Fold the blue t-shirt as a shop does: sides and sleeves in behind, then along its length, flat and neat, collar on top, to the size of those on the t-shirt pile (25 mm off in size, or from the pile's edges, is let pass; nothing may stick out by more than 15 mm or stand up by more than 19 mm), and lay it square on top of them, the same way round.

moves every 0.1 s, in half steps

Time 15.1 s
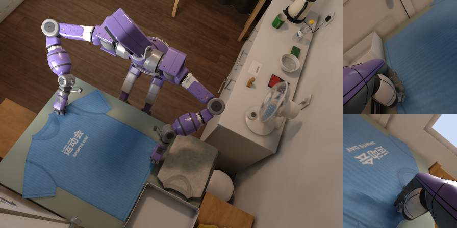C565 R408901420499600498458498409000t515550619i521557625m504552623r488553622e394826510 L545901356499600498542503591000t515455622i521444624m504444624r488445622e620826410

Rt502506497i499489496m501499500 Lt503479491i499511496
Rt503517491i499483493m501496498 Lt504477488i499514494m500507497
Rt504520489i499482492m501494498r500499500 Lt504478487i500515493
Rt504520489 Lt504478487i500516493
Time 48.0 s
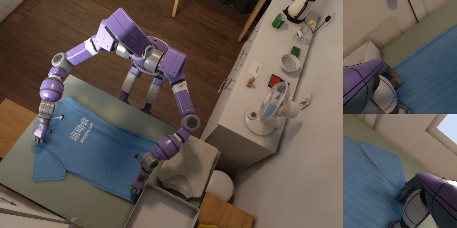C565 R390901378499600499458498409050t515511624i521575625m504576625r487575622e406857476 L521901316499600499542502591048t514487624i521425625m504423625r487425622e587839388

Ri500495500m500495500r500495500 Li500504500m500505500r500505500
Ri500495500m500495500r500495500 Li500505500m500505500r500505500
Rt500501500i500495500m500494500r500495500 Lt501494500m500505500r500505500
Ri500495500m500494500r500495500 Li500505500m500505500r500505500
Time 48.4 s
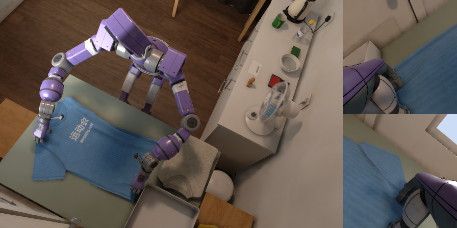C565 R390901378499600498458498409045t515510624i521570625m504571626r487569622e406857476 L521901316499600499542502591044t514487625i521429625m504428625r487431622e587839388

Ri500495500m500494500r500495500 Li500505500m500505500r500505500
Ri500495500m500494500r500495500 Lt501498500i500505500m500505500r500505500
Ri500495500m500494500r500495500 Li500505500m500505500r500505500
Ri500495500m500494500r500495500 Li500505500m500505500r500505500
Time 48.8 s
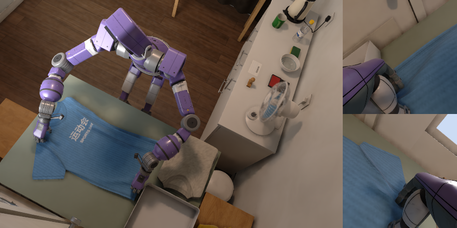C565 R390901378499600498458498409040t515510624i521565626m504565626r487564622e406857476 L521901316499600499542502591039t513487625i521433626m504432626r487436622e587839388

Ri500494500m500494499r500495500 Li500506500m500506500r500505500
Ri500494500m500493499r500495500 Li500506500m500506500r500505500
Ri500494500m500494500r500495500 Li500507500m500506500r500505500
Ri500493500m500495500r500495500 Li500507500m500506500r500505500
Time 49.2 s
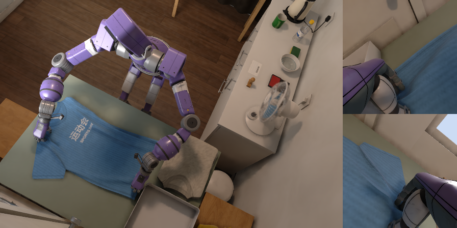C565 R390901378499600498458498409033t515510624i521559626m504558625r487557622e406857476 L521901316499600498542502591034t514487625i521439626m504439626r487443622e587839388

Ri500492499m500495500r500495500 Li500508499m500506499r500505500
Ri500491499m500494500r500494500 Li500510499m500506500r500506500
Ri500491498m500494500r500494500 Lt501498500i500503499m500506500r500506500
Ri500493498m500494500r500495500 Lm500506500r500506500
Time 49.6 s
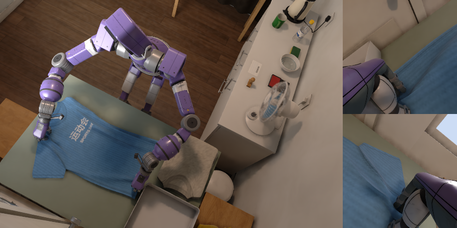C565 R390901378499600498458498409027t515510624i521552626m504552626r487550622e406857476 L521901316498600498542502591027t514487625i522445627m504445626r487449622e587839388

Rt500514499i499495498m500497498 Lm500507499
Rt501528496i499489496m501495497 Lm500504500
Rt503540490i498483492m501492495 Lt502480497i499509497m500504497
Rt503540488i498482491m501490496 Lt503467493i498517494m501507496
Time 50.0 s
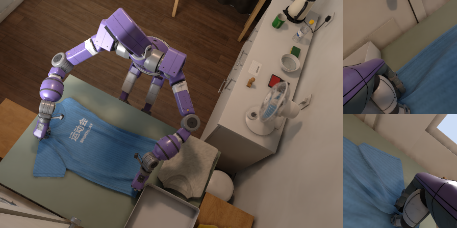C565 R390901378499600499458498409002t516527623i521543623m504546623r487547622e406857476 L521901316499600498542502591021t514484624i521446625m504449626r487453622e587839388

Rt503531488m501491496 Lt504458486i498522490m501510494
Rt503532488i498484491 Lt504468488i499517492m501509496
Lt504469488i499517492m500510496
Rt503533487
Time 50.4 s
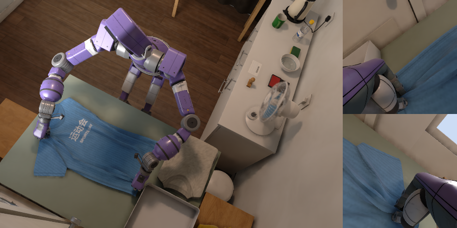C565 R390901378499600498458498409001t516528623i520544624m503544624r487547622e406857476 L521901316499600499542502591002t515471623i520454624m506453624r487453622e587839388

Lt504468487i498518491m499510496
Rt503533487 Lt504466486i498518490
hold
Lt504464486
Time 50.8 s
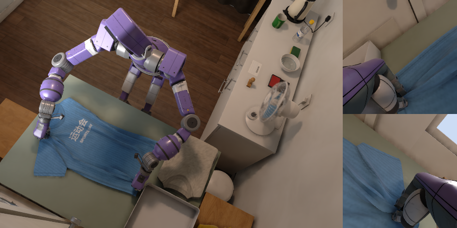C565 R390901378499600498458498409001t516529623i521545624m503544624r487547622e406857476 L521901316499600499542502591002t515471624i520455624m503454625r487454622e587839388

hold
hold
R500498500 L502502501t504464485
R500490500 L502494501
R499482502 L501488502i498519490
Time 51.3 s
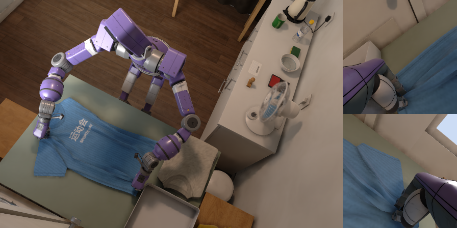C565 R390900378499600499458498409000t516530623i521546624m503545624r487547622e406856476 L521900316499600499542501591001t515470624i520454624m503454625r487453622e587838388

R501478502 L501482504
R504476509 L504478507
R507476514 L507476512
R506476518 L508476517
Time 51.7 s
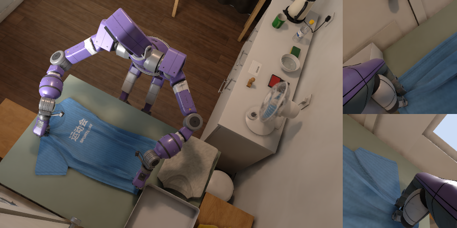C565 R391895380499600498458498409000t516530623i521546624m503545624r487547622e404855478 L522896318499600499542502591001t515470624i521454624m503454625r487453622e590837389

R508478519 L508476519
R508478519 L508476517
R508478517 L508478517502500499500
R506478516 L508478517
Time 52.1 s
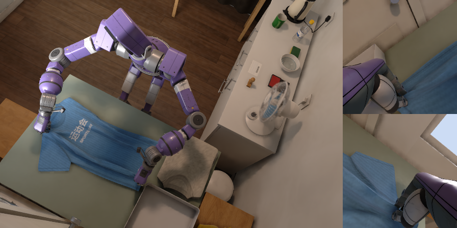C565 R392890384499600498458498409000t516530623i521546624m503545624r487547622e402853482 L524891322499600499542501591001t515470624i521454624m503454625r487453622e594834390

R506476516502500499500 L508478517
R508476517 L508476517
R508476517 L508476517e514482504
R508478519 L508478517
